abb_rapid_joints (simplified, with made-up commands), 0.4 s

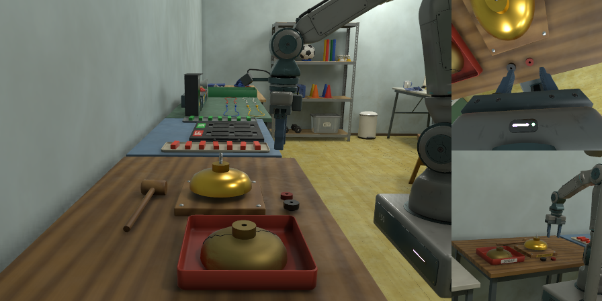R joints 48 6 45 118 -5 57 -169, 444 -39 144, 2 0 -100, -21 -98 0, 53. Torso joints 396. Camera 573 872 338, 0 -97 -23, -100 0 0
MoveAbsJ [47.9,5.9,44.6,118.0,-4.9,56.8,-168.6], v10, fine, tool0;
g_MoveTo 53.4;
Set_torso [395.9];

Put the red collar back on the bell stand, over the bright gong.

MoveAbsJ [45.3,11.4,42.2,128.3,-11.1,43.1,-163.1], v300, fine, tool0;
